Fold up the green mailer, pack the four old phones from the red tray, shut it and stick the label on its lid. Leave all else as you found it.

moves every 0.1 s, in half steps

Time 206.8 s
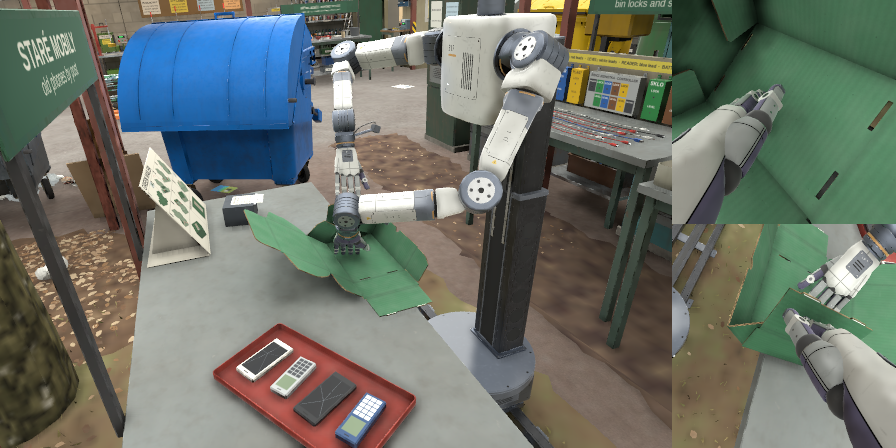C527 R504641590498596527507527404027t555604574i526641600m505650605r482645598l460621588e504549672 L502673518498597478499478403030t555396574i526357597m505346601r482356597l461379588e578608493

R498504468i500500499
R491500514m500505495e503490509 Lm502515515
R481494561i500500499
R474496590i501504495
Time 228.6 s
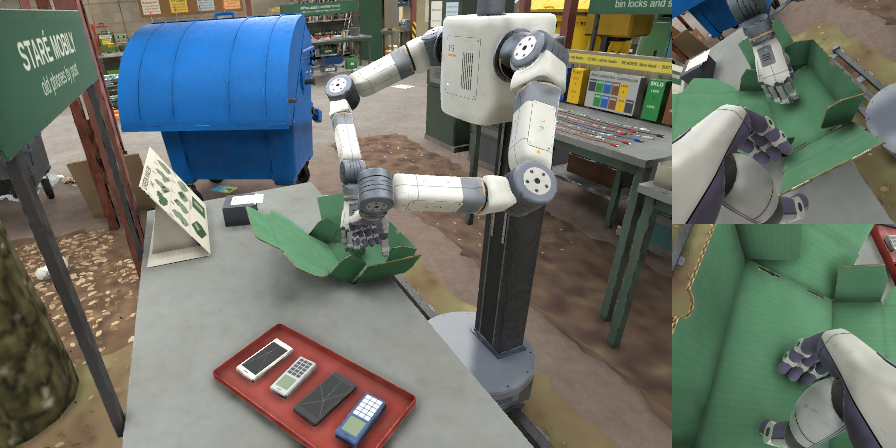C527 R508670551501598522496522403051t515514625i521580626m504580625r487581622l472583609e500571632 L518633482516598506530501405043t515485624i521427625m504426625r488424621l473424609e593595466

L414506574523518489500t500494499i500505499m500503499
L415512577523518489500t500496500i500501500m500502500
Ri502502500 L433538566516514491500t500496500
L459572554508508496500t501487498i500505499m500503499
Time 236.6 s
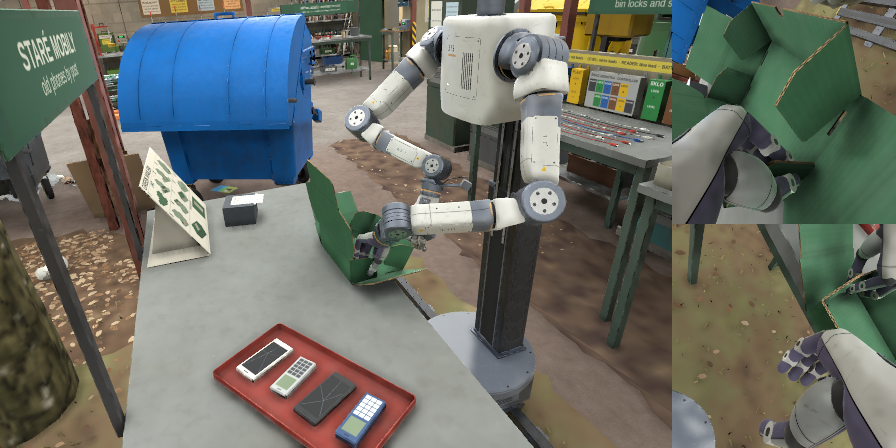C527 R559668547512598514437519425051t515514625i521580625m504580625r488581622l472583609e515594620 L513667510470595494517499401000t515463624i521451625m503451624r488453621l473451610e608611482

hold
hold
hold
hold
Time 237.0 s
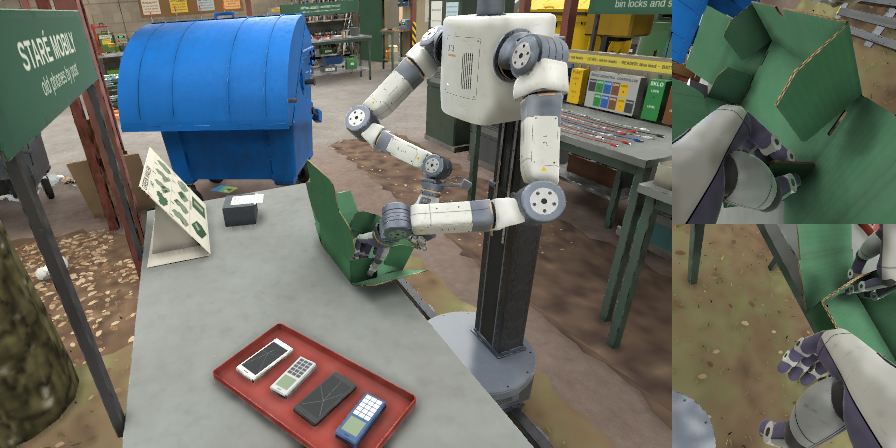C527 R559668547512598514437519425051t515514625i521580625m504580625r488581622l472583609e515594620 L513667510470595494517499401000t515464624i522451625m504452624r488453621l473451610e608611482

R482496509500492500500e494496525
R465490518500486500500e487492546
R460480512500490500500e482484536
R467472497e481480513
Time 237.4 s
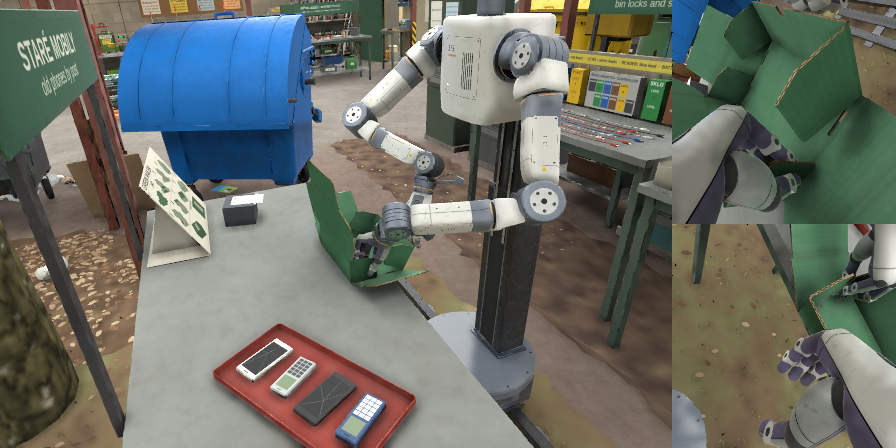C527 R554665549511598515442519421051t515514625i521580625m504580625r488581622l472583609e513592626 L513667510470595494517499401000t515464624i522451625m504452624r488453621l473451610e608611482

R467468487
R465472484 L501510498500498500500
R463476483 L503510499499498510500
R463482485 L504510499497496522500
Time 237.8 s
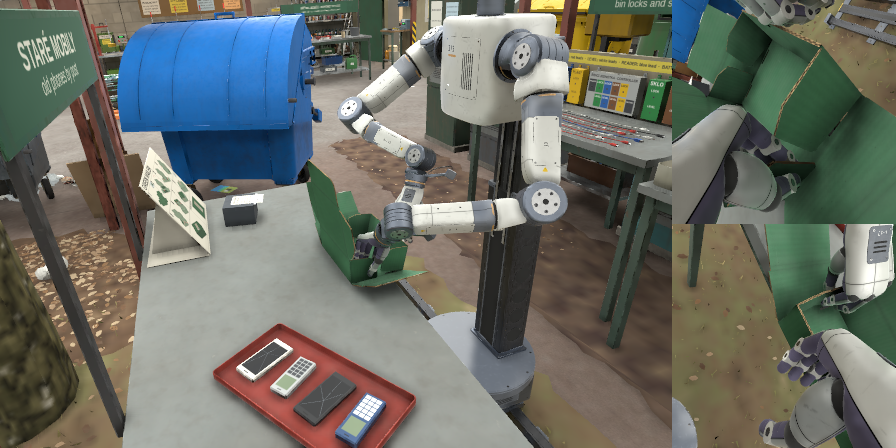C527 R547659546511598515442519420051t515514625i521580625m504580625r488580622l472583609e509588626 L513668510466594493518499402000t515464624i522451625m504452624r488453622l473451610e610612482

R472488490 L504512499495496528500
R485494495 L504512499495496528500
Rr499501500 L504510499493494527500
R496500499 L504512499492494529500
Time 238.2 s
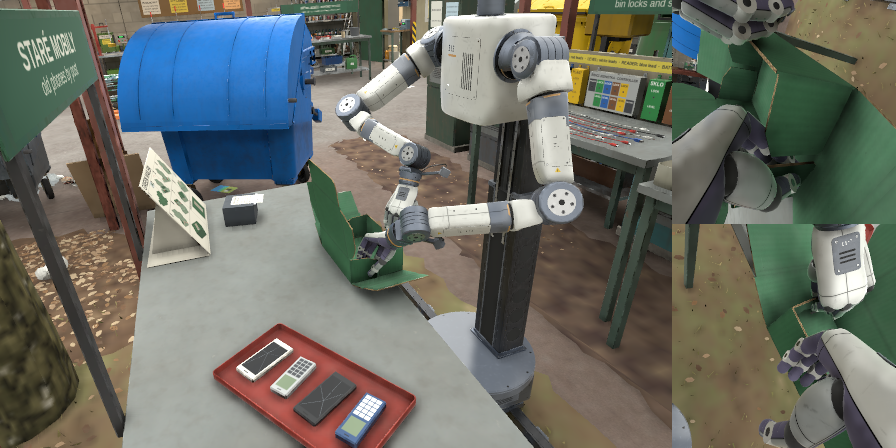C527 R543658545511598515442519420051t515514625i521580625m504580625r488580622l472583609e508586626 L513668510448585488521499402000t515464624i522452625m504451625r488452622l473451610e620613484

Rr499502500 L504512499494496532500
R497500501503498499500 L504510499495496528500
R496496518508486494500r500502500 L503510499496496518500r501504498
R492490537515476492500e474458514 L501508498
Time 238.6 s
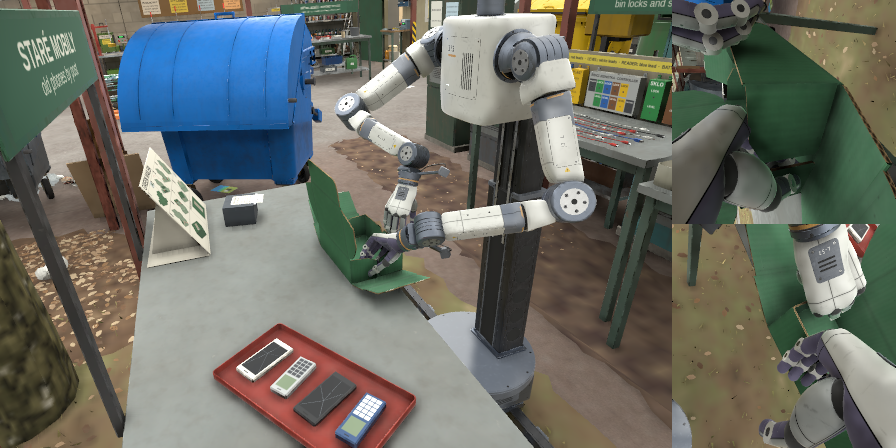C527 R543657546512598518446521419051t515514625i521580625m504580625r487581622l472583609e507584627 L514668510434573483524500403000t515464624i522452625m504451625r488452622l473451610e627614487

R488488547518470491500
R487488551518468489500t500494500i500506500m500506500r500506500l500505500
R483492562516466491500m500507500r500507500l501504501 L499506497
R478494573513466494500r500505500
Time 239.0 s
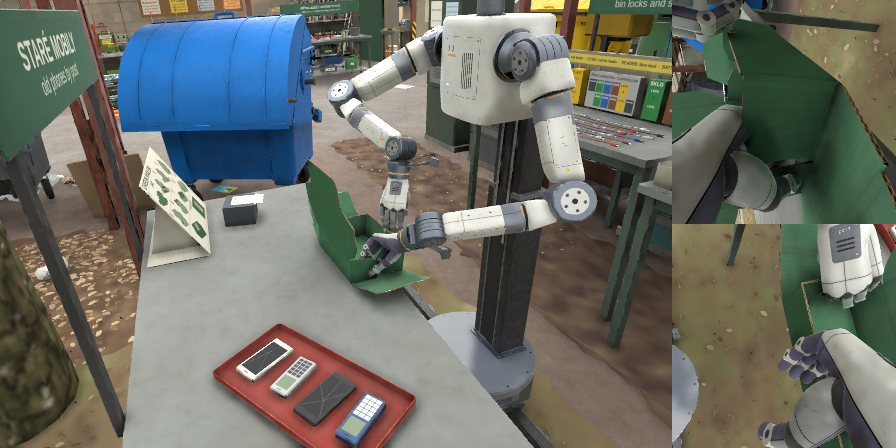C527 R541655556512594531464534413057t515511625i521583626m504583625r487585622l472586609e501574632 L514668510433573483524500403000t515464624i522452625m504451625r488452622l473451610e628614487

R471496587508466496500r500501500l500501500e482446566
R465496598504464499500t500499500
R462498601502464501500l499502499
R462498599503464499500 Lt504474489i496517492
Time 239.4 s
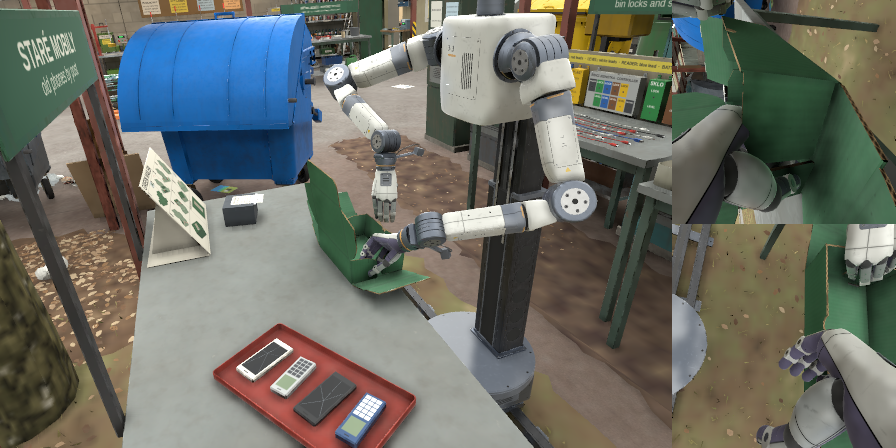C527 R533654578503592538491538408064t515507625i521586625m504587625r487587622l473586610e499563649 L514668510433573483524500403000t515464624i522452625m504451625r488452622l473451610e628614487

R463498597504462499500l499504499
R460498599504462501500e522460590
R460500599502462501500e538478599
R460500599503462499500l500501500e548486601
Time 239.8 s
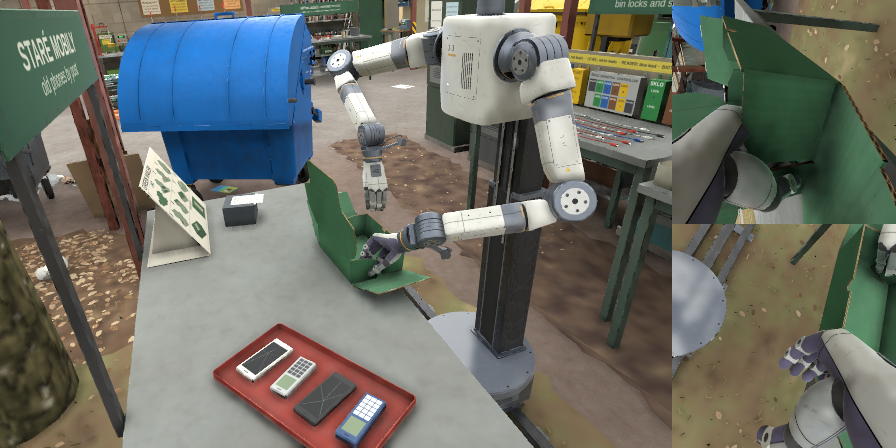C527 R524653599492592539516540410064t515507625i521586625m504587625r487587622l472590609e503555668 L514668510433573483524500403000t515464624i522452625m504452625r488452622l473451610e628613487

R461498597504462499500l500499500e550484591
R457498597504462501500e552480583
R457498595502462501500e555484574
R461498590502464501500e550484559
